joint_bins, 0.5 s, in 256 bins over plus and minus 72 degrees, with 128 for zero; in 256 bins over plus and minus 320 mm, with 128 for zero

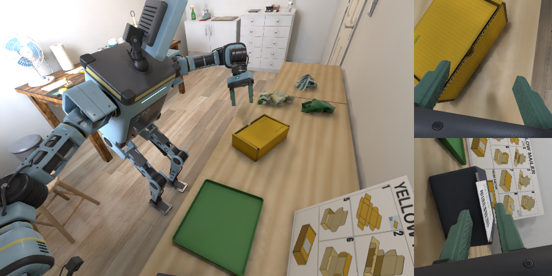R joints 76 77 -50 58 -2 58 -11, 599 -590 77, 81 59 -7, 6 4 100, 28. L joints 123 56 -71 113 95 -68 -35, 550 172 147, 35 -51 -78, -93 -6 -37, 76. Torso joints 281. Base. Camera 817 -541 594, -42 63 -66, 86 50 -7

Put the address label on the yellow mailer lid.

130 126 128 127 126 127 129 59 128 128 128 128 128 128 128 177 128 128 128 128
